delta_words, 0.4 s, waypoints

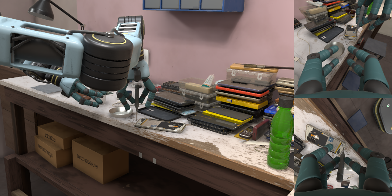R -27 274 918, 7 99 14, -98 9 -15, 44, tips 19 -30 131, 19 30 131, -19 10 129, -19 -14 131. L -156 293 1024, 89 42 -16, -17 0 -98, 20, tips 19 18 131, 19 -18 131, -19 -18 131, -19 18 131. Camera 1070, 0 27 96, 100 -1 0

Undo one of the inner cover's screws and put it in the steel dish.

R left 18 away 10 cw 63 open 1i500500500m500485493r500518492 L right 0 close 1t500500499i500500499m500500499r500501499
